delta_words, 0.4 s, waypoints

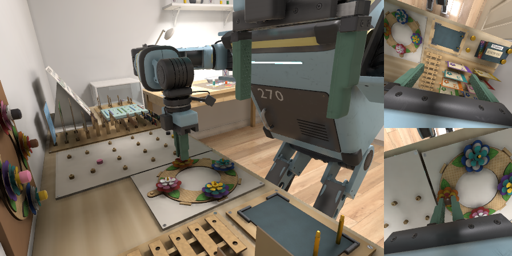R -43 261 553, 0 100 0, 49 0 -87, 16. L 98 58 258, 0 100 0, 55 0 -84, 110. Base. Camera 298, -2 33 94, 100 7 0

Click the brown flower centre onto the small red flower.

R down 9 close 16 L right 0 B500500500
